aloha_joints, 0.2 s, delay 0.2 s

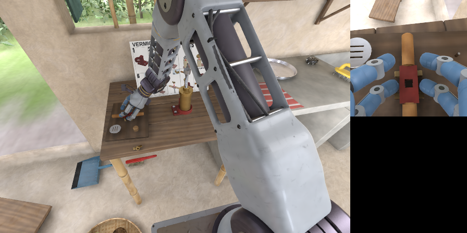R joints -13 47 102 73 41 -43, 874 291 50, 8 66 -74, 99 -11 1, 28, tips 19 -23 146, 18 21 146, -18 21 145, -18 -21 146. Torso joints 356. Camera 309 173 568, 68 -15 -72, -21 -98 0
[-0.221, 0.818, 1.774, 1.266, 0.724, -0.743, 0.23, 0.019, -0.023, 0.146, 0.018, 0.021, 0.146, -0.018, 0.021, 0.145, -0.018, -0.021, 0.146, 0.356]

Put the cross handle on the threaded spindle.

[-0.222, 0.817, 1.768, 1.254, 0.729, -0.737, 0.21, 0.019, -0.020, 0.146, 0.018, 0.019, 0.146, -0.018, 0.020, 0.146, -0.018, -0.018, 0.147, 0.356]
